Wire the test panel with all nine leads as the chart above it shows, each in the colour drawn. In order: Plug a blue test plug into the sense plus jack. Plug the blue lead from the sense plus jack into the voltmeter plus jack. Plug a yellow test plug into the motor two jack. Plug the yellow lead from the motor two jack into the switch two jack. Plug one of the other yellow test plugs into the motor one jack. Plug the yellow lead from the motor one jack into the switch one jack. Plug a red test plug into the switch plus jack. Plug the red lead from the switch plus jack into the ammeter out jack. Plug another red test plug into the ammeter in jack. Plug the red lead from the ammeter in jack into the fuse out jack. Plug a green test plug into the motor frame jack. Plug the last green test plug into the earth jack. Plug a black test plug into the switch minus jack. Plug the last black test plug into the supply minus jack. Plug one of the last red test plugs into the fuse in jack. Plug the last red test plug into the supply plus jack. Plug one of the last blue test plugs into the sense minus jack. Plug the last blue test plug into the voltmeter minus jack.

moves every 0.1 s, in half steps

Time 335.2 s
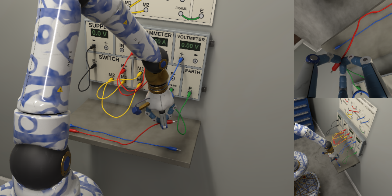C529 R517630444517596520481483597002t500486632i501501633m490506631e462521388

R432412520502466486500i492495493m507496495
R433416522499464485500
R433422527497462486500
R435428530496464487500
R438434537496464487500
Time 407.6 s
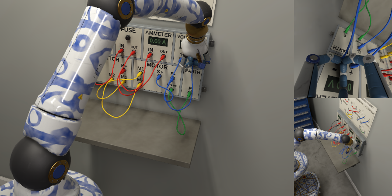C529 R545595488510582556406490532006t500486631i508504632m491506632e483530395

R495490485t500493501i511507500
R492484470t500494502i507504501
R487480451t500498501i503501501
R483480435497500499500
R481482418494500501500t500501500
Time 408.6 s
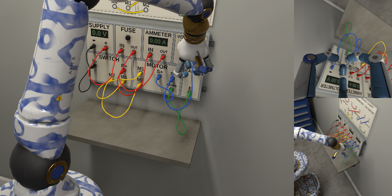C529 R538589452509589545406493533023t500480633i517509633m484509633e470517374

R493500410476500505500
R494500425479500504500
R496500446484500504500
R498500465488500504500
hold
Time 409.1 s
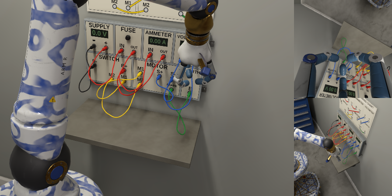C529 R537589434506595531406495534023t500480633i517509633m484509633e467516368

R500500496
R500500500
hold
hold
hold
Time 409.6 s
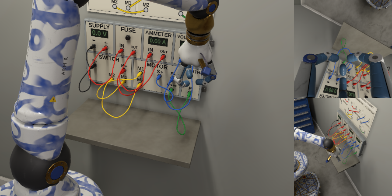C529 R537589434506595530406495534023t500480633i517509633m484509633e467516369

hold
hold
hold
hold
hold
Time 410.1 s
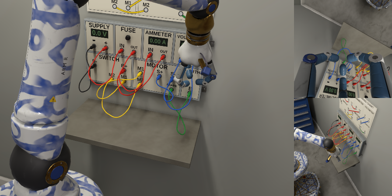C529 R537589434506595530406495534023t500480633i517509633m484509633e467516369

done
